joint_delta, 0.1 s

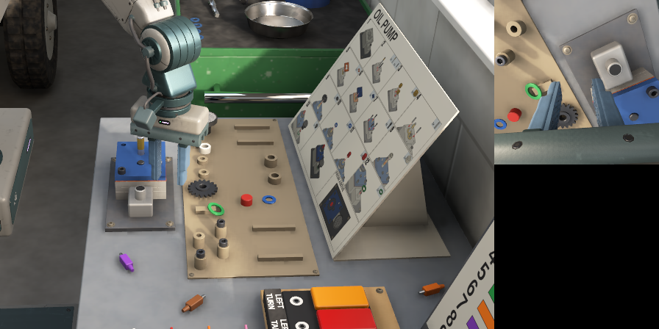R joints 1 23 -41 103 17 61 63, 456 -262 83, -1 0 -100, -93 36 1, 32. Torso joints 422. Base. Camera 431 -1311 766, 12 84 -53, 99 -11 5

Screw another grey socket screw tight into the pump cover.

R564528565441489516270503 B500500500
